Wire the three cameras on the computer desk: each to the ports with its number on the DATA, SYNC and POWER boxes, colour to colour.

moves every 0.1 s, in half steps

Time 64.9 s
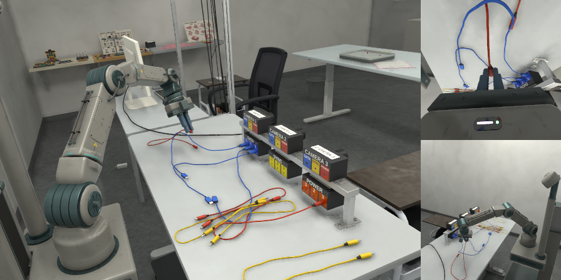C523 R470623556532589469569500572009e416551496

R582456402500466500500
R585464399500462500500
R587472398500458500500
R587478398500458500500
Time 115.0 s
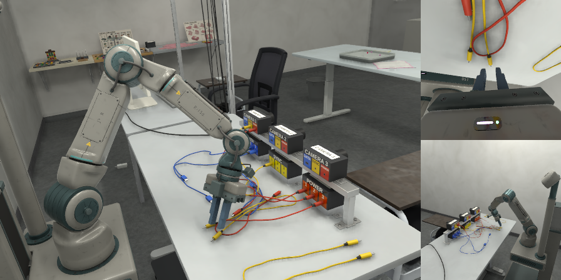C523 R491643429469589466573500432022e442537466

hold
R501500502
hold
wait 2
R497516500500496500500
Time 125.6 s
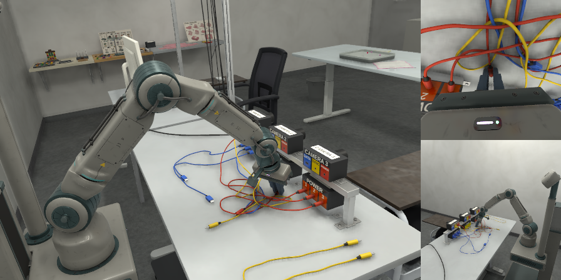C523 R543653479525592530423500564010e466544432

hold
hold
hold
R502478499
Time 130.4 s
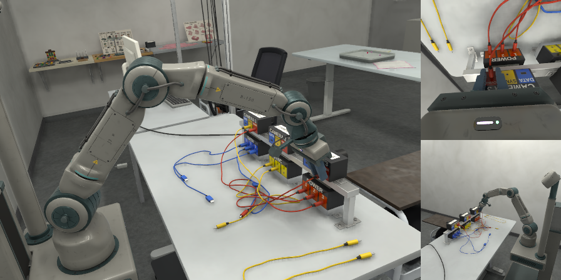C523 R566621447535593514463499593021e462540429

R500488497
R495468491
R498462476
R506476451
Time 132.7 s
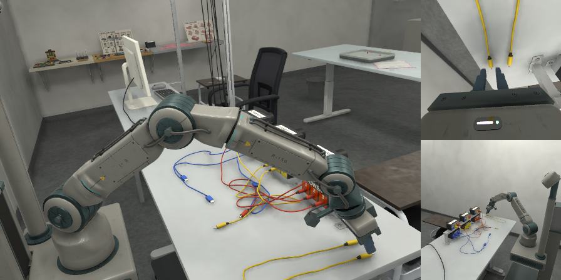C523 R581647403539592508480500598021e478558410

R500540500500492500500
R498526501
R499512498
hold
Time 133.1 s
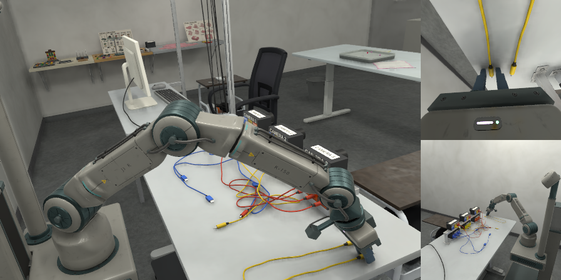C523 R581653403539592510477500597021e479561408

hold
R500500500500500500479
hold
hold
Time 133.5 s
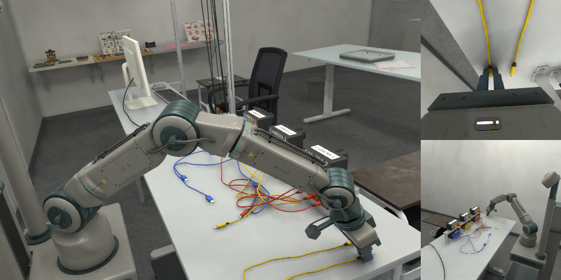C523 R581653403539592510477500597010e479561408

hold
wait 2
R500476503
R496450508
R485418526
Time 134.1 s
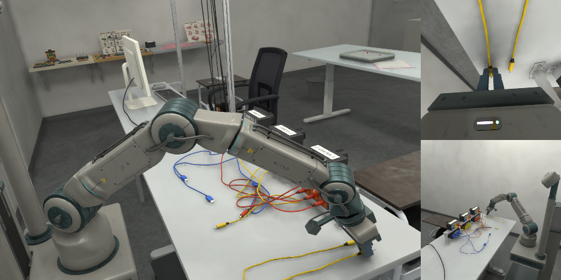C523 R581648404539592510477500597009e478559409

R473404546498498501500
R462400569498494501500
R453410584500488503500
R453418593500486503500
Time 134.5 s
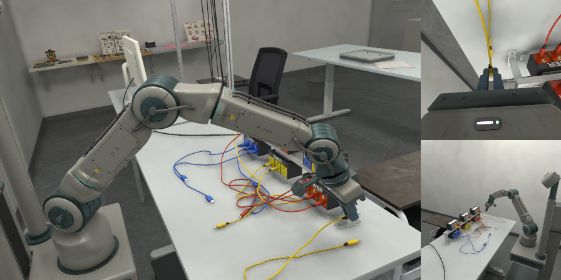C523 R574629416538592511473500596009e468546416

R452420595500486503500
R453428603501488502500
R453442608501490502500
R452472611500492503500
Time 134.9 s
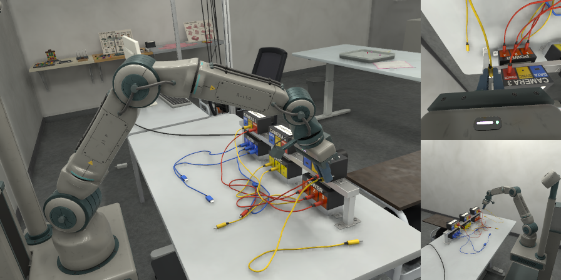C523 R564614437536592514465500594009e458537424

R454502607
R465530579
R479540549
R493536519
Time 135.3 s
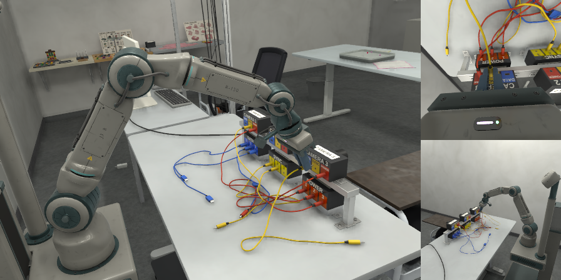C523 R557617453535593514463500593009e454534431

R499524508
R503510500
R504504502
R503500500
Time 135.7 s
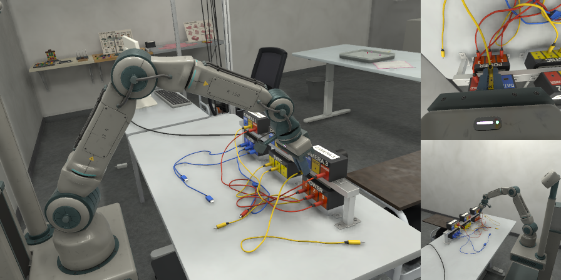C523 R557621455535593514463500593009e456535432

hold
hold
hold
R506498500
R508498501499500498500
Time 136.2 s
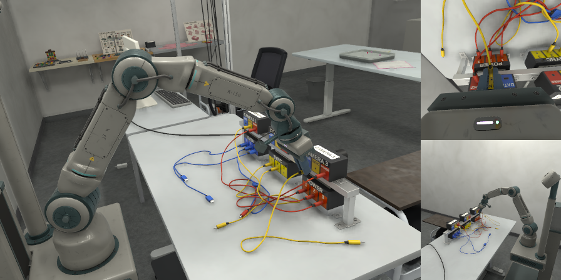C523 R558621455535593514463500593009e456536432

R510500502
R508500504
R511500504
R511500504
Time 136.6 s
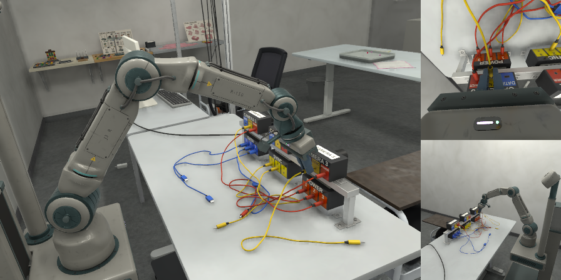C523 R560621456535593514463500593009e457537432

R512500505
R515498506502500499500
R516498507
R519498507
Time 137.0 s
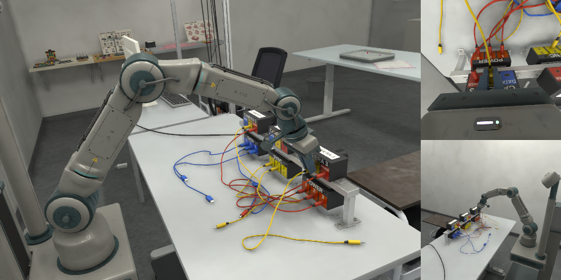C523 R562621456534593514463500593009e459538433

R521498509
R523498509
R521498509
R518498506
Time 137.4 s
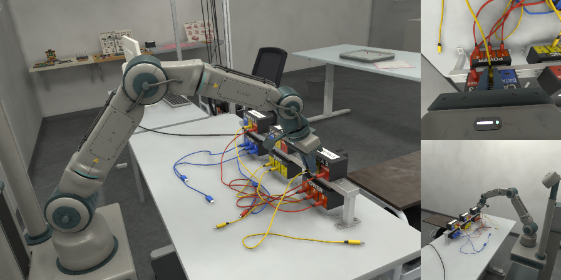C523 R563621457533593514463500593009e461540433

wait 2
R514498504
R507498502
R503498500
R499498498
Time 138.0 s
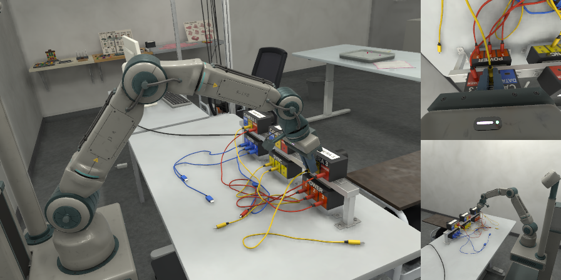C523 R563621457535593514463500593009e460539433

R497498500
hold
R497498500
R499498498
R497498497500500500512
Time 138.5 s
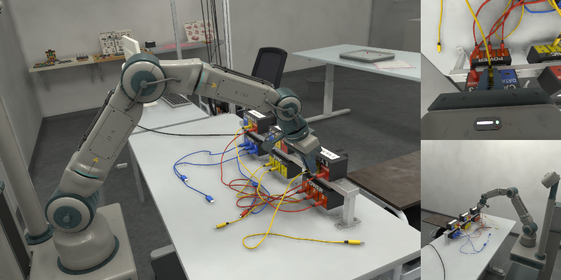C523 R563621457536592514463500593009e460538433

R497498500
hold
hold
R499498498
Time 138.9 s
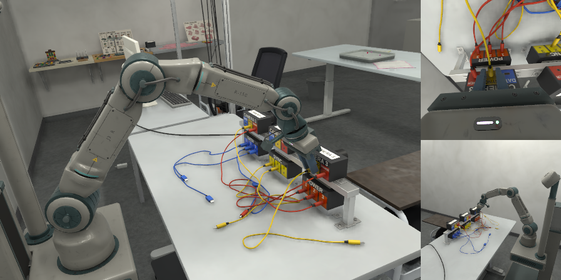C523 R562621457536592514463500593021e459538433

R496478493
R496458483
R501456457500504500500
R510472428500510500500
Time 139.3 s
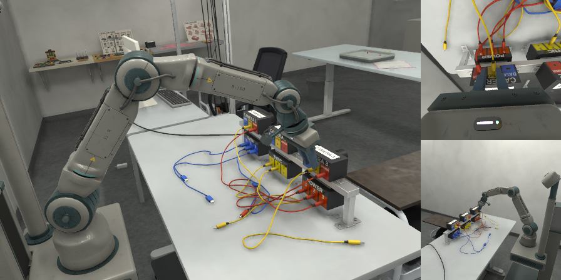C523 R562616454536592514463500593021e457536431

R525500400500528497500
R537528385502548496500
R543556390502560493500
R548574402501562492500
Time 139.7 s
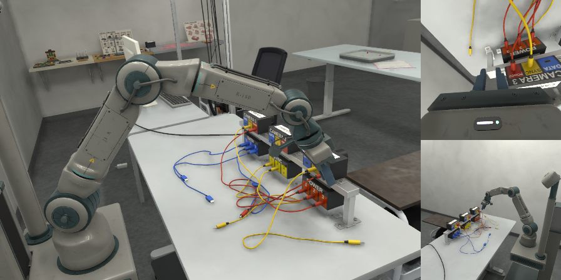C523 R569619431541591503492500600021e460539428

R551586415499548493500
R551590428499534496500
R538584449
R522568473499506498500
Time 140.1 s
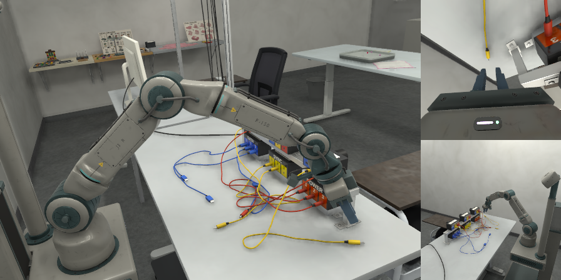C523 R578637416543590492518500598021e472549429

R508544491
R502526496500500500500
R500510500
R500504500
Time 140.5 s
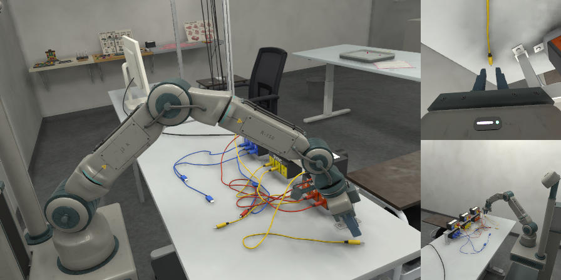C523 R579643415543590492519500598021e475552428

hold
hold
hold
R500518500
R500534500
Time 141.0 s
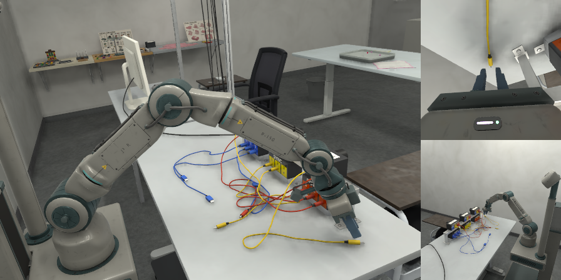C523 R579644415543590492519500598021e475553428

R500546500
R500540500500498500500
R500526500
R500512500
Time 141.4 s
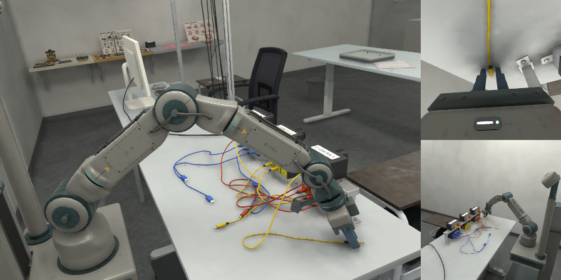C523 R579653415543590492518500598021e478556428

hold
hold
R500500500500500500479
hold
hold
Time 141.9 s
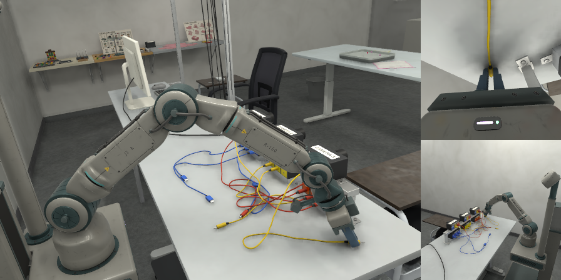C523 R579653415543590492518500598010e478556428

hold
hold
hold
R497476500
R492448499
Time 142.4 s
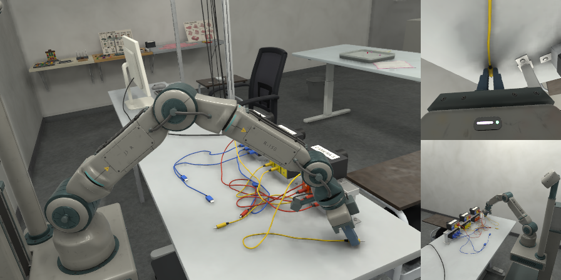C523 R579650415543590492518500598009e477555428

R469418497
R444404495
R418400493500498500500
R404408498500496500500
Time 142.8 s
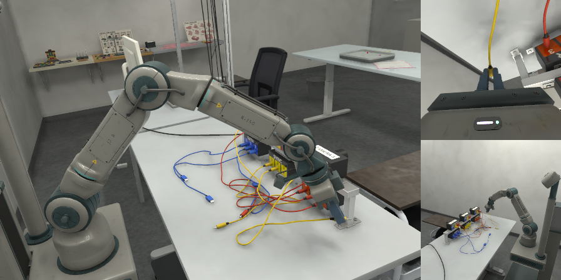C523 R569633414544590492517500599009e464542427

R398422518500488503500
R401432547500482503500
R415446582500476503500
R431460608500474503500
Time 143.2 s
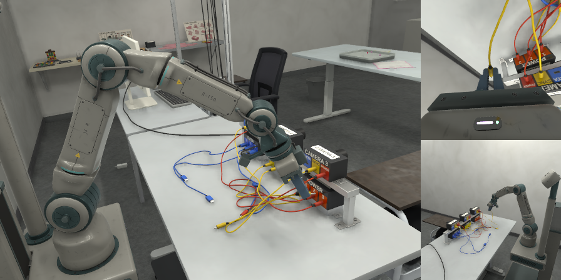C523 R547618425544590498504500600009e444528428

R448474625500474503500
R461482630501474502500
R467492635501474502500
R473500635501474502500
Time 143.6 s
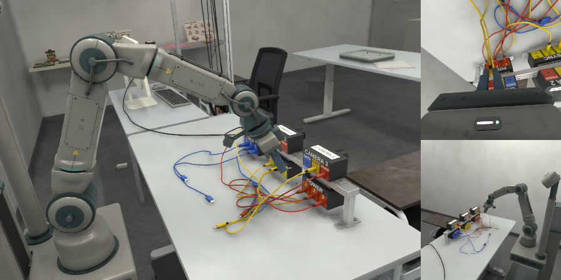C523 R540614452542590506485500599009e436525433

R476512636500474503500
R483526632498474501500
R492548624500476500500
R503570612500478500500
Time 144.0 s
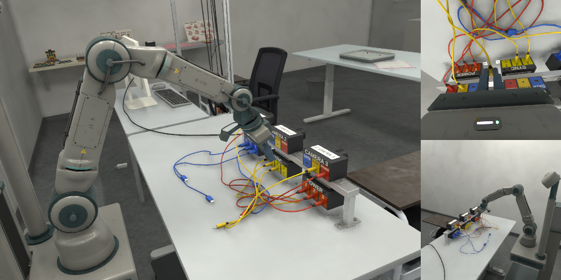C523 R537621479540591513468501595009e439527440

R514586591501486502500
R521590571501492502500
R521582543
R517570520
